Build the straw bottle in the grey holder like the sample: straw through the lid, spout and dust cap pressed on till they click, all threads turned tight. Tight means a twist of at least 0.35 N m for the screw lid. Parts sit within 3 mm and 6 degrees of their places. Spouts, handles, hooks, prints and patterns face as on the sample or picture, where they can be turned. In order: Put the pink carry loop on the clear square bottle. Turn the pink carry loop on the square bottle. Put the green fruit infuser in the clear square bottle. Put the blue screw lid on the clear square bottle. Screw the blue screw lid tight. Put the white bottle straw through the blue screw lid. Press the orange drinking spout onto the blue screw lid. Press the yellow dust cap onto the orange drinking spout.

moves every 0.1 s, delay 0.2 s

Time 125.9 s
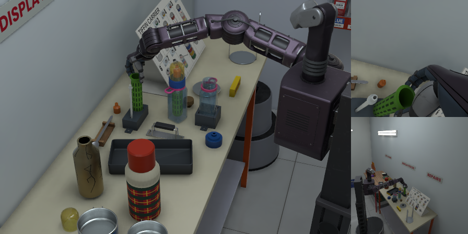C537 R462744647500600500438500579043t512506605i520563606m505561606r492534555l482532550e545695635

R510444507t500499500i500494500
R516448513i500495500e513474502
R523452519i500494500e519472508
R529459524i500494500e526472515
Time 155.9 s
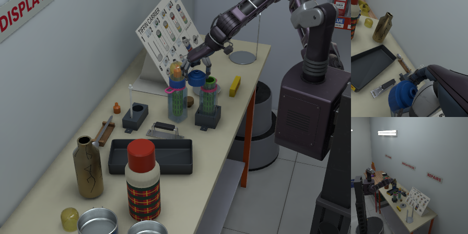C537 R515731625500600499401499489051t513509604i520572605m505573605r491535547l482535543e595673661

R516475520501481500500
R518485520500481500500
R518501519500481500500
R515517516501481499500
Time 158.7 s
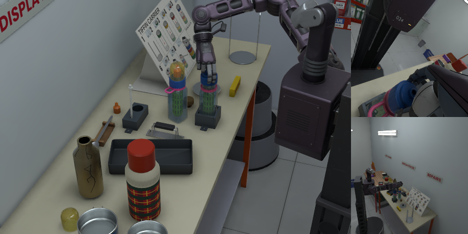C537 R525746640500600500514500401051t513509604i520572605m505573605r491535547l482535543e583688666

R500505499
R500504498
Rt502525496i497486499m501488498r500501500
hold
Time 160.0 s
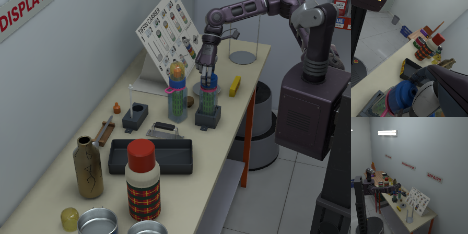C537 R526748640500600500450501413051t512509604i520572605m505572605r491536547l482535543e600693672

R499501499500546501500
R500501499500541500500e507478491
R500502499500539499500e502493497
R500502499500541500500e496508503
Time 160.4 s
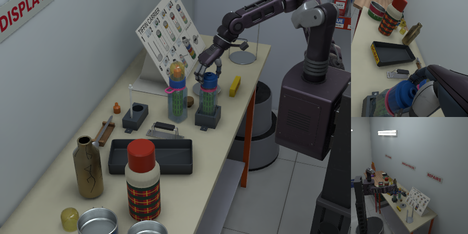C537 R526748640500600500407500463051t513509604i520572605m505572605r491536547l482535543e607685670

R499502500500544500500e487511504
R499501500500548500500
R499501499500550500500e466486489
R499502498500551500500e459473479
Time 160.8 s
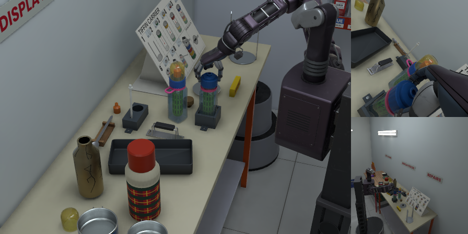C537 R526748640500600500403500522051t513509604i520572605m505572605r491536547l482535543e602686670

R499502499501549500500e456461466
R500501500501533500500e470469471
R500501500501514499500
R501501501
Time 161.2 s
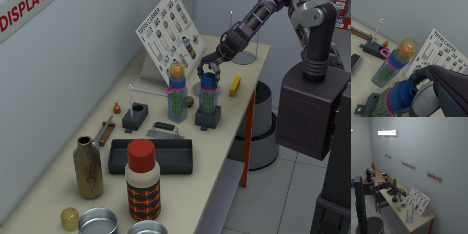C537 R525748639499600500438500579051t513508604i520572605m505572605r491536547l482535543e587674659

hold
hold
hold
R500501499500499500500t501513499i499493500m500494499
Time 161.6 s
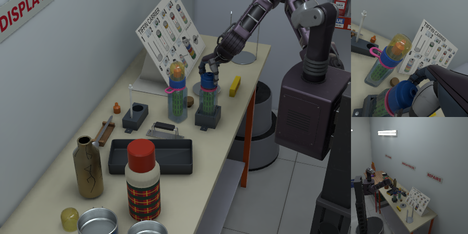C537 R526748640500600500443500582051t513509604i520572605m505572605r491536547l482535543e586673658

R500501499500497500500t500501500i500499500m500499500
R500501499500491500500t500498500i500502500m500502500
R500501499500484500500t500496500i500504500m500504500
R500501499500470500500t500492500i500508500m500508500r500500501l500500501e526517519
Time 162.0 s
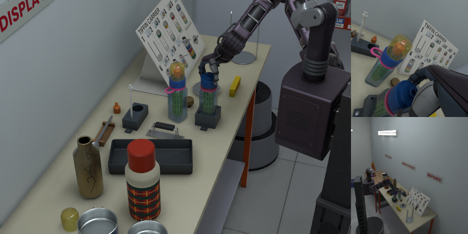C537 R526748640500600500441500580053t513507604i520573605m505573605r491536547l482535543e588674659

R500500498500457500500t499493500i500505500m500505500r500500503l500499503e537534529
R501499499500451500500t499497500i500501500m500501500r500499503l501497504
R501500500500450500500r500498505l500499503
R499499499500452501500r500499503l501498503
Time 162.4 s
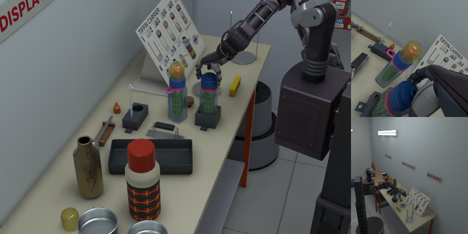C537 R526748639500600499410501544067t513499605i520579605m505579605r491535549l482535544e601684669

R498499499500455501500t500501500r500500503
R499499499500456501500r500500502l501499502e507529510
R500500500500455500500e499535511
R501501500501453500500r500500502l500500501
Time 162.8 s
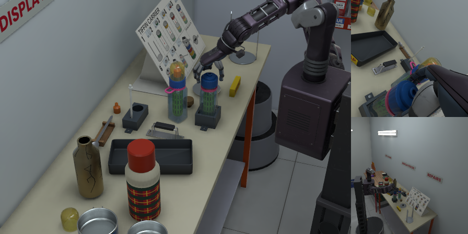C537 R526748639500600500402500478065t513500604i520578605m505578605r492534553l482532548e608692673

R500500499501451500500
R499499498500449500500r500500501
R499499498499449500500l500501501e466507496
R500500498499452501500
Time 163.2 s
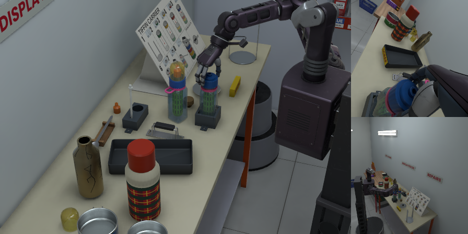C537 R526748640501600501438501422065t513501604i520578605m505578605r492534555l482532549e600702675

R500500498500458501500e466496491
R500501498501462500500e469480486
R500499498501474500500e477473486
hold
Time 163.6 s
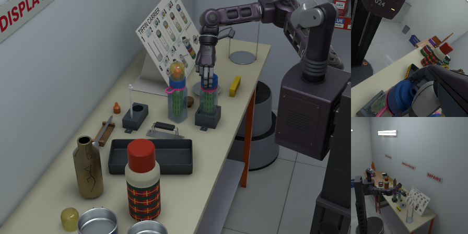C537 R526748640500600499498499400065t513501604i520578605m505578605r492534555l482533550e586700671

hold
hold
hold
R500500499t500505500i500495500m500495500
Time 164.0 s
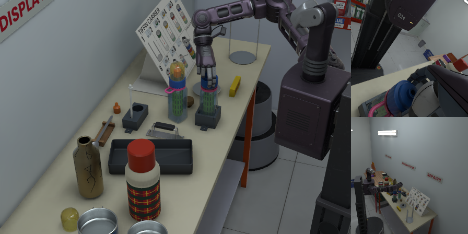C537 R526748640500600500514500401065t513501604i520578605m505578605r492534555l482533550e584696669

R500500499500501500500
R500500499500502500500t500505500i500495500m500495500
R500499499500503500500t500505500i500495500m500495500
R500499499500505500500t500505500m500495500
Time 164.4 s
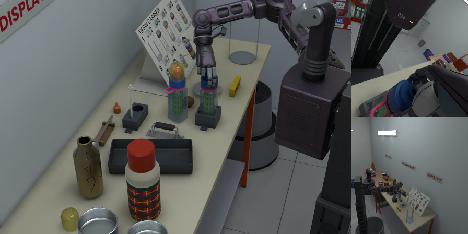C537 R526748640500600500513500401056t513505604i520574605m505574605r492534555l482533550e584696669

R500499498500508500500t500501500i500499500m500499500
R500500498501516500500t500509500i500497500m500497499r500500499l500500499e514495503
R501500499501525500500t501518499i499493500m500493499r500500497l500500498
R501500499500539500500t503523497i499490499m500490498l501500498
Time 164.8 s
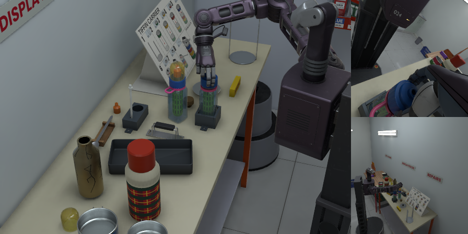C537 R525748640500600500504500400054t512505604i520572605m505572605r492534555l482533550e587695670

R501500499500549501500i499489499m500489498l501500498
R501500499500554501500i499488499m500488498r500500498l501501498e540494505
R501500499500554500500t503521497i499487499r500500498
R500499498500548500500r500500498l500500498
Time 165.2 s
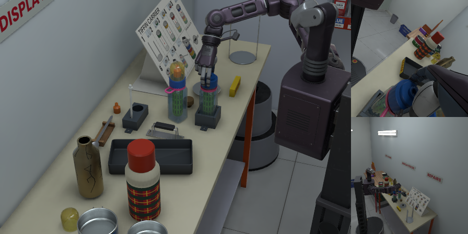C537 R526749640500600500448501415051t512508604i520572605m505572605r492534553l482533548e601693672

R500499498500540501500
R500499498500536500500r500500498l500500498e504469486
R501500498500536500500e499481490
R500500498500536500500e497498499
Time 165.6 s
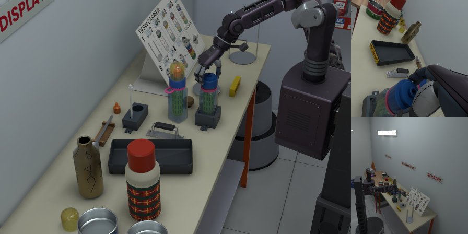C537 R526749640500600500407500464051t512508604i521572605m505571605r492534550l482533546e606681668

R500500499500537500500t504521497i498488499r500501498l500501499e493510505
R499500499500543500500e483516506
R499500499500551500500
R499500499500554500500e459488486
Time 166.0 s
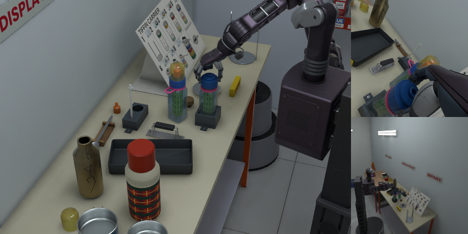C537 R526749640500600500401500516051t512508605i520572605m505571605r492534548l482534544e603683669

R499500498501554500500e453468469
R499499498501538500500t503522497r499501499l500501499e466470470
R500499499501518500500
hold
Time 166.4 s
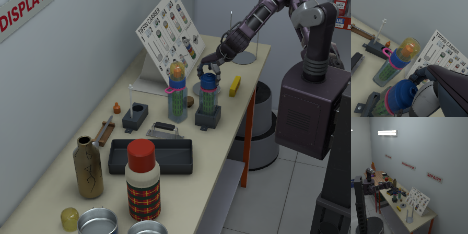C537 R526749640500600500437500577051t513508604i520571605m505571605r492535548l482535544e587674659

hold
hold
R499499498500499500500t501514499i499493500m500493499
R499499499500497500500t500502500i500499500m500499500
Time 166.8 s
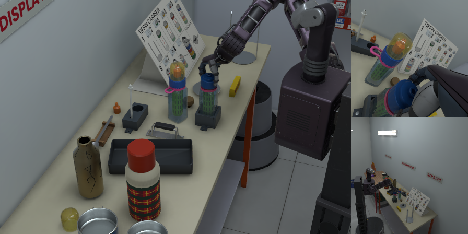C537 R526749640500600500443500582051t513507605i520571605m505571605r491536547l481536543e586673659

R500500499500491500500t500498500i500502500m500502500
R500500499501484500500t500497500i500504500m500504500
R500500498500470500500t500494500i500507500m500507500r500499501l500499501e526516519
R500500498500457500500t499495500i500505500r501498503l501498504e538533529
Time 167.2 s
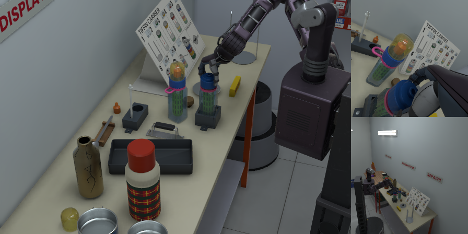C537 R526749640500600500436500577055t513505605i520573605m505572605r491536547l481536543e589675661

R501500500500451500500i500502500m500503500r500499505l500499503
R501500501500450500500t499499500l501499504
R500499499500453500500r500500502l500499503
R499499498500455501500t500501500r500500502l501499503
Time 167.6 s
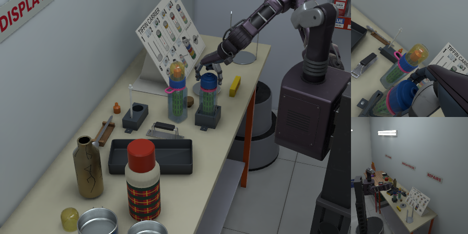C537 R526749640501600500404501527065t513500605i520578605m505578605r492534551l482534546e604686670

R499499499500456501500e508530511
R499500500500454500500r500500502
R500501501500453500500r500500502l500500501
R500500499500451500500
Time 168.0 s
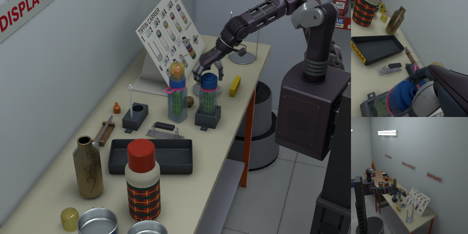C537 R526749640500600500407500463065t513501605i520578605m505578605r492534553l482533549e607696674

R500499497500450501500
R500499498500449501500r500500501e467510497
R500500498500452500500
R500500498500457500500e466497491
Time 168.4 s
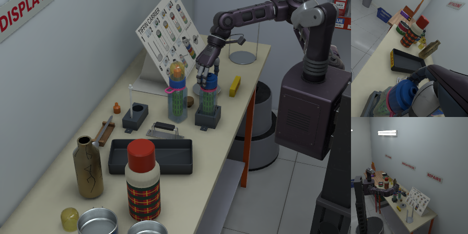C537 R526749640500600500453500412064t513501605i520578605m505578605r492534555l482533550e597703674

R500500498500462500500e468480486
R500499499501474500500e478474486
hold
hold
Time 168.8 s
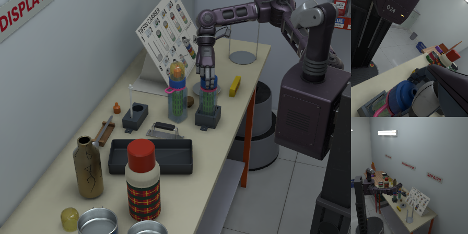C537 R525749640500600499510499400064t513501605i520578605m505578605r492534555l482533550e584697669

hold
hold
Rt500504500i500495500m500495500
R500500498500502500500
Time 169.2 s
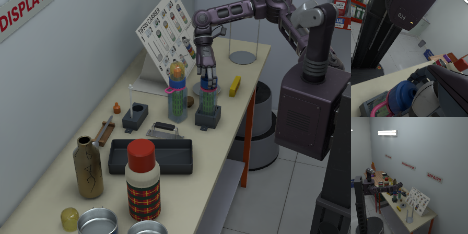C537 R526749640500600500514500401064t513501605i520578605m505578605r492534555l482533550e584696669

Rt500504500i500495500m500495500
R500499499500503500500t500504500i500495500m500495500
R500499499500505500500t500504500i500495500m500495500
R500499498500508500500t500499500i500499500m501500500
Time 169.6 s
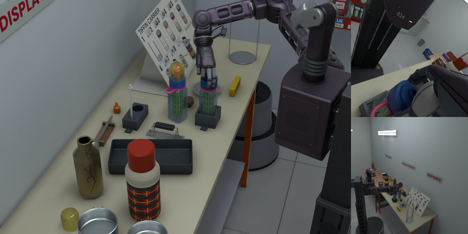C537 R526749640500600500512500401055t513505605i520573605m505573605r492534555l482533550e584696669

R500500498500516500500t501508500i500497500m500497499r500500499e514497504
R501500499500525500500t502517499i499494500m500493499r500500497l500500498
R501500499501539500500t502523497i499490499m499489498l501500498
R501500499501549500500
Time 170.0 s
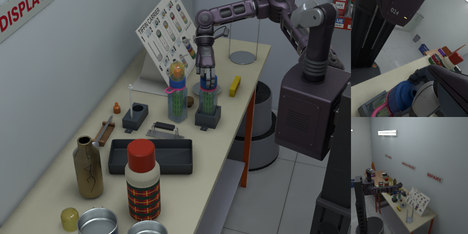C537 R525749640501600500495500400053t512506605i520571605m506572605r492534555l482533550e589695671

R500500499500554501500t502522497i499488499m500487498r500500498l501501498
R500500499500554501500m500487498r500500498
R500499498500546501500t502521497r500500498l500500498
R499499498500537500500r500500498l500500498e507463484
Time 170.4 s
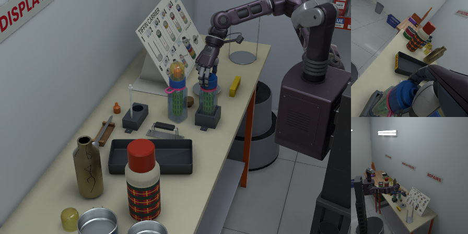C537 R526749640500600500432500427051t512508605i521571605m505572605r492534552l482533547e604690672

R499500499500533500500
R500500499500532499500r500500498l500500498e496467481
R501500499499532499500e498486492
R500500500499532500500e498503502
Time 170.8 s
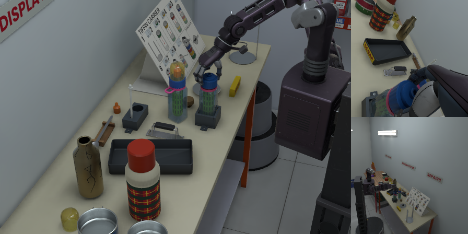C537 R526749640500600501404500472051t513507605i521570605m505572605r492534550l482534545e604675664

R500500500500534500500t503522497r500501499l500501499e495514508
R499500499501542500500e485521510
R499500499501551500500e471516505
R499500499500555501500e459496489
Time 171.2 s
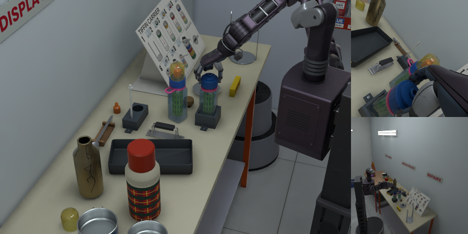C537 R526749640501600500402501519051t513508605i521571605m505572605r492534548l482534544e601679666

R499500499500552500500t501522497r500501499l500501499e456475472
R500499499501534500500
Re488488487
hold
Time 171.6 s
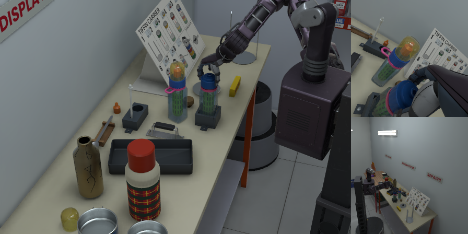C537 R525749640500600500439500579051t514507605i521570605m505571605r492535547l482535543e586674659

hold
R500499499500500500500
Rt500511499i499494500m500494499
R500499499500498500500t499500500i500501500m500500501
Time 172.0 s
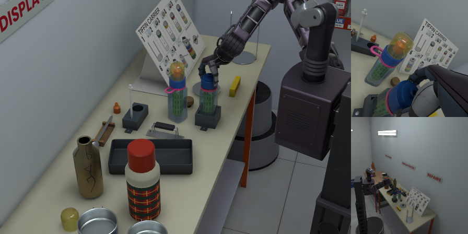C537 R526749640500600500443500582051t514507605i521570605m505571605r492535547l481535542e585673658

R500500499500494500500t500498500i500502500m500502500
R500500498500488500500t500496500i500504500m500504500
R501500498500477500500t500495500i500507500m500507499r500500501l500500501
R500500498500463500500t499495500m500505500r500499505l501498503e534526526
R501499499500454500500t499498500i499503500r500499504l500499503e542537531
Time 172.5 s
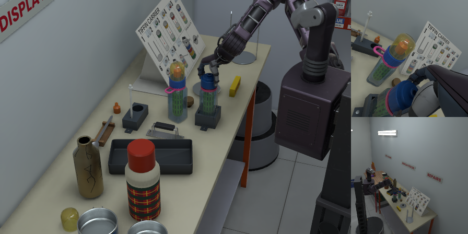C537 R525749639500600500433500574058t514504605i521574605m505574605r492535547l481535542e590675661

R501500500500450500500l501498505
R500500500500451500500m500499500r500498503l500499503e532528517
R499499499500453501500l500500502
R499499499500455501500l500500501e514523509
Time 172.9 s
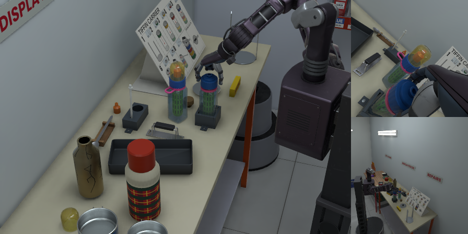C537 R526749640501600500402501519065t513500605i520578605m506578605r492534551l482533547e605688671

R499499499500455501500r500500501l500500501e503531509
R500500500500454500500r500501502l501499502
R500501500500452500500
R500500498500449500500l500500501
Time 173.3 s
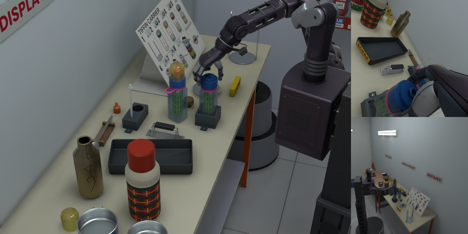C537 R526749640500600500410500456064t513501605i520578605m505578605r492533554l482533549e607699674

R499500497500449500500
R499499498500450500500e465506495
R500500498500455500500e467497492
R500500498500461501500e469486489
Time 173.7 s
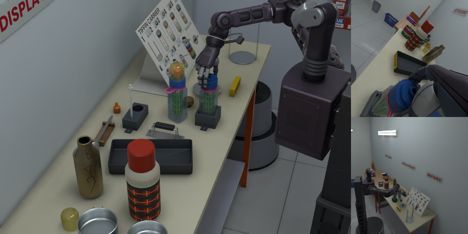C537 R526749640500600500461500408064t513501605i520578605m505578605r492533555l482533550e594705674

R500500498500468501500e474475486
R500499499501481500500
hold
hold
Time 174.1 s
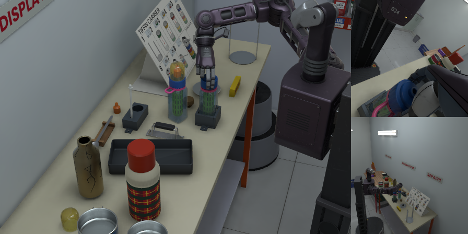C537 R525749640500600499513499401064t513501605i520578605m505578605r492533555l482533550e584697669

hold
hold
R500499498500501500500t500505500i500495500m500495500
R500499498500502500500
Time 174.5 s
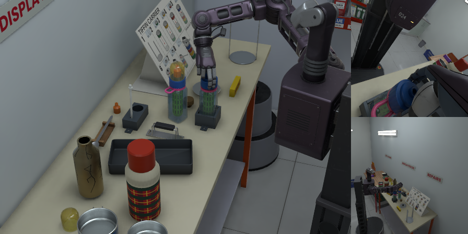C537 R525749640500600500515500401064t513501605i520578605m505578605r492533555l482533550e584697669

R501500499500503500500m500495500
R501500499500503500500t500504500i500495500m500495500
R500500499500504500500t500504500m500495500e504496500
R500499498500507500500t500499500i500499500m500500499
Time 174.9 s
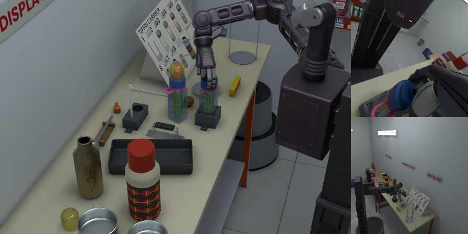C537 R526749640500600500511500401055t513505605i520573605m505572605r492533555l482533550e584698670

R500499498500516500500t500508500i500498500m500497499
R501500499501526500500t501517499i499494500m500493499r500500498l500500498
R501500500501539500500t502523497i499490499m500490498l501500498
R501500499500549500500t503521497m499489498r500500497
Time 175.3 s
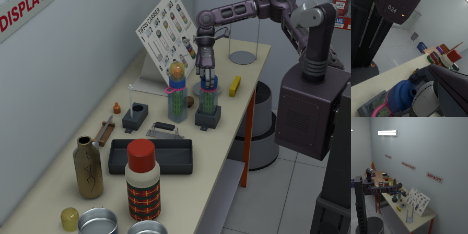C537 R525749640501600500489500401052t511507605i520572605m506572605r492533555l482533550e589696671

R501500499500554501500t504521497i499488499m499487498l501501498
R500499499500553501500r500500498
R500499498500547501500i499487499r500500498l500500498
R500499498500538500500r500500498l500500498e508464485
